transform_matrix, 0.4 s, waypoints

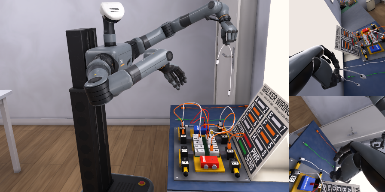R 422 -66 264, 51 6 -86, 10 99 13, 31, tips 17 23 124, 26 70 124, 6 70 124, -15 70 121. L 653 231 419, 0 0 -100, -53 85 0, 0, tips 18 -39 108, 24 -50 109, 6 -45 63, -14 -43 56. Base. Camera 609 -1358 623, -26 92 -30, 97 26 -5
right matrix: -0.855 0.098 0.509 0.422 0.149 0.987 0.059 -0.066 -0.496 0.126 -0.859 0.264; gripper: 0.031; thumb: 0.017 0.023 0.124; index: 0.026 0.070 0.124; middle: 0.006 0.070 0.124; ring: -0.015 0.070 0.121
left matrix: -0.848 -0.529 0.000 0.653 -0.529 0.848 -0.002 0.231 0.001 -0.002 -1.000 0.419; gripper: 0.000; thumb: 0.018 -0.039 0.108; index: 0.024 -0.050 0.109; middle: 0.006 -0.045 0.063; ring: -0.014 -0.043 0.056
base: 0.000 0.000 0.000

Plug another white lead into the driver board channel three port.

right matrix: -0.792 0.040 0.609 0.445 -0.031 0.994 -0.106 -0.049 -0.610 -0.102 -0.786 0.268; thumb: 0.017 0.022 0.124; ring: -0.015 0.071 0.121
left matrix: -0.849 -0.528 -0.002 0.597 -0.528 0.849 -0.002 0.116 0.003 -0.001 -1.000 0.482; thumb: 0.019 -0.050 0.102; index: 0.023 -0.039 0.102; middle: 0.006 -0.044 0.064; ring: -0.013 -0.042 0.057
